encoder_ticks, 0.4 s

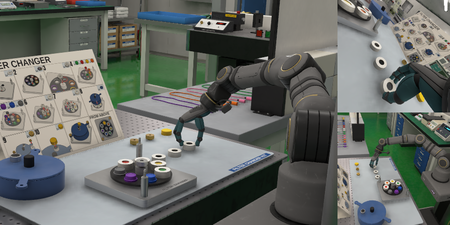R joints 62 69 50 56 -12 56 -73, 555 -270 36, 1 0 -100, 82 58 0, 32, tips 13 17 105, 20 61 106, 5 61 105. Torso joints 501. Base. Camera -357 995 537, 60 -76 -26, -78 -63 4
2758,2836,2621,2686,1914,2680,1219,32,13,17,105,20,61,106,5,61,105,501,0,0,2048

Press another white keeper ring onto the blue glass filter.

2833,2696,2669,2907,1932,2615,1277,17,13,26,103,19,57,105,5,58,105,501,0,0,2048
